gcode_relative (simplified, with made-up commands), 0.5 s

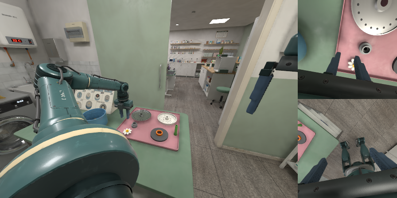R 351 33 377, 0 0 -100, 0 -100 0, 110. L 283 626 86, -1 1 -100, 59 -81 -1, 35. Base. Head 54 24. Camera 83 75 472, 53 74 -41, 81 -59 0

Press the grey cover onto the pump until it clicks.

T2 G91 G1 X37.2 Y-36.3 Z-35.9 A-0.1 B-0.3 C0.6 S35.1
